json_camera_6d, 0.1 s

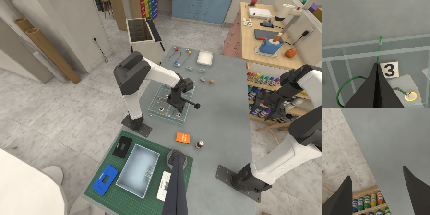R 528 45 582, -4 55 83, -85 -45 26, 75. L 132 28 708, 9 57 82, -64 66 -39, 2. Camera 632, 0 -54 -84
{"right": {"position": [0.528, 0.045, 0.582], "rotation": [-0.518, 0.700, -0.492, -0.855, -0.451, 0.257], "gripper": 0.075}, "left": {"position": [0.132, 0.028, 0.708], "rotation": [0.762, 0.487, -0.427, -0.641, 0.661, -0.391], "gripper": 0.002}}

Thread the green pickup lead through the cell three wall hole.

{"right": {"position": [0.528, 0.045, 0.582], "rotation": [-0.517, 0.700, -0.492, -0.855, -0.451, 0.257], "gripper": 0.075}, "left": {"position": [0.137, 0.034, 0.706], "rotation": [0.749, 0.481, -0.455, -0.651, 0.665, -0.367], "gripper": 0.001}}
